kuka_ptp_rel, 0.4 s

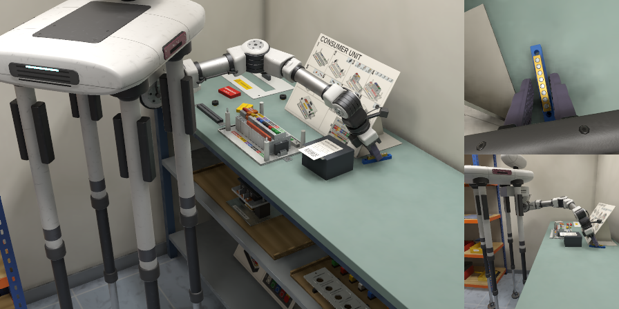R joints 41 97 103 80 110 69 -76, 422 -675 24, 31 -39 -86, -78 -63 0, 23. Torso joints 613. Base. Camera -1425 -893 1077, 81 31 -50, 34 -94 -3

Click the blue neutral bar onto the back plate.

PTP_REL {A1 0.11, A2 -0.34, A3 0.25, A4 -0.21, A5 0.28, A6 -0.27, A7 -0.08}
GRIP(6.7)
